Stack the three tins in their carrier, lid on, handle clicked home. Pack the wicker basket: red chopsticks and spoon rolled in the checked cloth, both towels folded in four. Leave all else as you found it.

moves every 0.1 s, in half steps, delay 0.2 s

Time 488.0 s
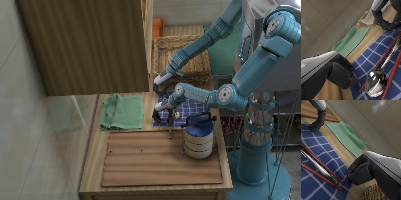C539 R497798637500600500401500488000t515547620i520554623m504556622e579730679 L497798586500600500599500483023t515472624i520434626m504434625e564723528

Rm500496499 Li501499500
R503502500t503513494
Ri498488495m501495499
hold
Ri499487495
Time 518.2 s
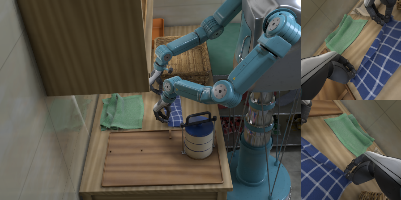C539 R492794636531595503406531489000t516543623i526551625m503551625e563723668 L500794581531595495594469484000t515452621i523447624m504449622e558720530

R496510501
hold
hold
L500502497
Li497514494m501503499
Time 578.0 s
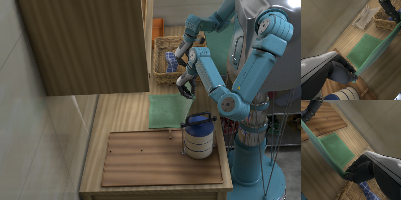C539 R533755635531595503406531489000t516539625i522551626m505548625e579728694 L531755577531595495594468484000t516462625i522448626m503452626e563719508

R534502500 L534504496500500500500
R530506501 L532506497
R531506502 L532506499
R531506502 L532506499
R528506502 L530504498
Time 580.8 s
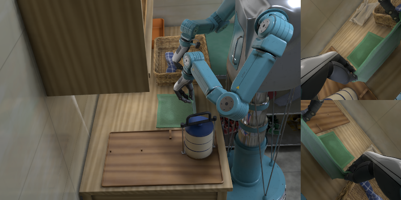C539 R525762636539592504409539490000t516539625i522551626m505548625e572727690 L523762577539592494591461485000t516462625i522449626m503453626e558718512

R457532501501500494500 L457532499499500496500
R458532503502500496500 L457532499499500496500
R459532505502500496500 L458532500499500496500
R459532505500500497500 L458534500498500497500
R462534502500500497500 L463534500498500497500
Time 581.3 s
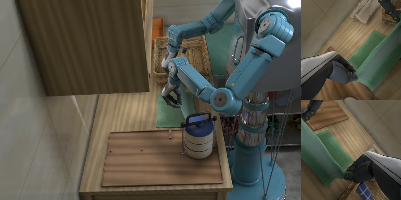C539 R513769636544590505411544490000t516539625i522551626m505548625e566726685 L512769578543590493589456485000t516462625i522449626m503453626e554718518

R468538503502500496500 L469536498499500496500
R472540503501500494500 L473538497499500496500
R475538503 L473540497498500497500
R475538503500500497500 L474540499498500497500
R474538504502500496500 L474538499499500496500
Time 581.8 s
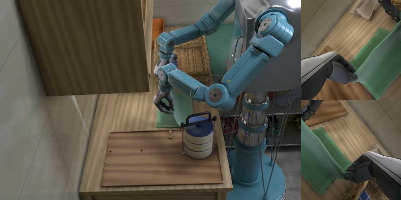C539 R505778636548588505413548490000t516539625i522551626m505548625e561724680 L503778578547588493587452486000t516462625i522449626m503453626e551718525

R478536504 L479534498
R485530503 L483530497
R488528504 L487528499
R491526504 L489526498
R490526503 L489526498
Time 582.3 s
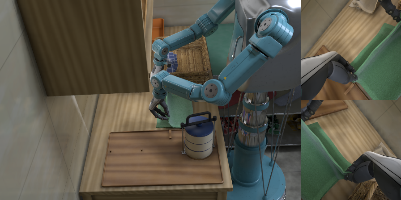C539 R500787636550587505414550491000t516539625i522551626m505548625e557723674 L498787578550586492585450486000t516462625i522449626m503453626e549718531

R490526503 L489526498
R492520503 L490520497
hold
hold
hold
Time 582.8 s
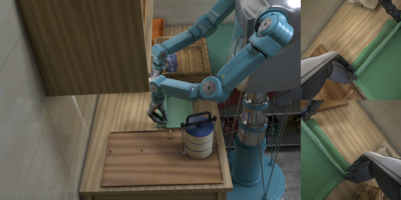C539 R498793636550587505414550491000t516539625i522551626m505548625e556722672 L496793578550587492585450486000t516462625i522449626m503453626e548718535

hold
R497506502501498492500 L499506498498500494500
R496510501502498486500 L497510500496502488500
R494510499503500483500 L496510501496502484500
R497510500501500484500 L497508502497500485500m502513491
R497506500501500494500t503532484i497480490m500494495 L497506502t503468485i498519491m501508494
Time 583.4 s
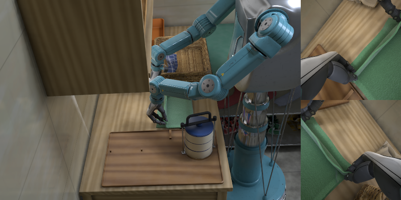C539 R497794636555583506417555491000t516539625i522551626m505548625e552719667 L496794578554584491582445486000t516462625i522449626m504453626e545715541

R494504499501500504500t501516494i498492496m500499498 L494504502500500503500t501483494i499508496m501501497
R493504500499500508500t499498499i499507500m500509501 L493504500501500509500t499500499i500494500m500490500
R493504500500500510500t499501499i500501499m500504501 L492506499503500510500t500496499i500499499m502495500
R491504501499500513500t500495499i500506499m500509501 L493504500501500512500t499503499i500495499m502491499
R490502500498500514500t500497500i500503499m500504500 L491502501502500513500t500502500m502495500
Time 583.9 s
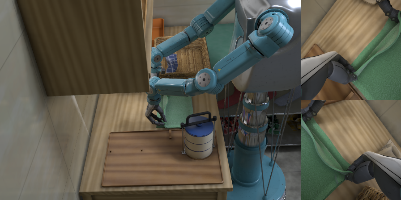C539 R496795636556583506418556491000t515539625i521555626m504553625e551718666 L494795579555583491582444487000t516462625i521445626m503447625e545715543

R487502499497500517500t500491500i500509499m500508500 L487500502503500518500t500508499i500491499m502489499
R483500497498500521500t500497500i500503500m500502500 L484500502504500522500t500504500i500496500m500497500
R483502500497500524500t500493500i500507501m500506500 L481502501505500524500t500508500i500493501m499494500
R481500501497500524500t500497500i500502501m500503500 L481502501505500524500t500505501i500497501m499498501e510506476
R481500501497500524500t500493500i500506500m500507500 L481500501505500524500t500508500i500494500m499494500
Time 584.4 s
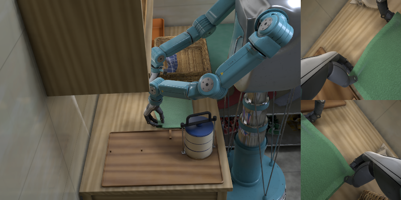C539 R492796636542591505410542490014t515532624i521562625m504561625e556722670 L490796579541591493590458485014t515467624i521438625m505438625e548718537

R480498500496500522500 L478496501504500522500t500505500
R483494500497500520500i500504500m500504500 L480494500504500519500
R484488502499500516500 L486488500502500516500t500502500i500498500m500498500
R491480501499500513500t500498500i500502500m500502500 L492480499502500513500
R497472500498500511500 L497472500501500512500i500499500
